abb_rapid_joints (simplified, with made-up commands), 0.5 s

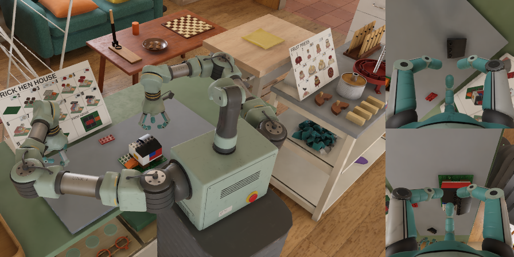R joints 101 15 -91 98 -116 111 70, 460 -7 981, 0 -1 -100, -93 38 -1, 30, tips 0 -22 133, 20 12 134, -20 12 134. L joints 86 54 -82 88 -131 117 67, 529 369 919, 0 0 -100, 31 95 0, 33, tips 0 24 133, 21 -13 133, -21 -13 133. Torso joints 321. Base. Camera -549 553 1965, 61 -46 -65, -56 -83 6
T_ROB_R: MoveAbsJ [100.8,14.5,-91.1,98.4,-115.6,110.7,70.0], v10, fine, tool0;
T_ROB_R: g_MoveTo 30.2;
T_ROB_R: Set_thumb [0.0,-22.3,133.5];
T_ROB_R: Set_index [20.3,11.7,133.9];
T_ROB_R: Set_middle [-20.5,11.8,134.3];
T_ROB_L: MoveAbsJ [86.4,54.3,-81.8,88.2,-131.4,116.8,66.7], v10, fine, tool0;
T_ROB_L: g_MoveTo 32.7;
T_ROB_L: Set_thumb [0.0,24.0,132.8];
T_ROB_L: Set_index [21.1,-12.5,132.7];
T_ROB_L: Set_middle [-21.2,-12.5,133.1];
Set_torso [321.4];
Set_base [0.0,0.0,0.0];

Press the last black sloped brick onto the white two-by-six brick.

T_ROB_R: MoveAbsJ [102.8,36.3,-92.8,111.0,-115.4,111.5,60.4], v300, fine, tool0;
T_ROB_R: g_MoveTo 31.4;
T_ROB_R: Set_thumb [0.0,-23.1,132.0];
T_ROB_R: Set_index [20.6,12.0,132.6];
T_ROB_R: Set_middle [-20.4,11.7,132.5];
T_ROB_L: MoveAbsJ [83.1,54.6,-81.3,88.1,-131.6,113.6,67.9], v50, fine, tool0;
T_ROB_L: Set_thumb [0.0,23.9,132.8];
T_ROB_L: Set_index [21.2,-12.6,132.7];
T_ROB_L: Set_middle [-21.2,-13.1,133.0];
Set_base [-0.1,0.0,0.0];
